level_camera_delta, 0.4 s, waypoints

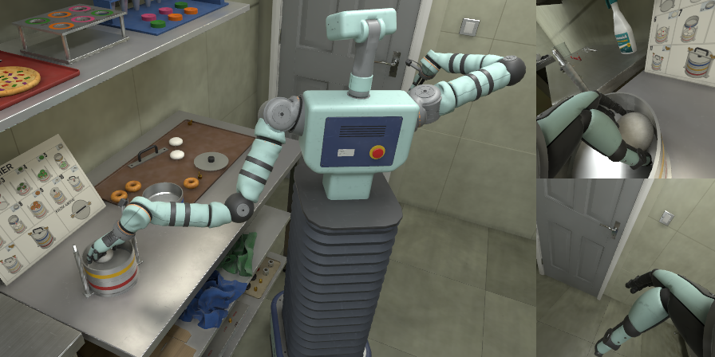R 630 715 1700, -29 94 19, 56 0 83, 81, tips 13 -10 103, 18 89 104, 3 90 105. L -456 950 934, -30 91 28, 69 0 73, 45, tips 13 0 105, 13 -79 105, 6 -37 62. Base. Camera 1884, 2 57 82, 100 -4 0

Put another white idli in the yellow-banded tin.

L501446509499502500504t500503500i500496500m500500499 B500500500
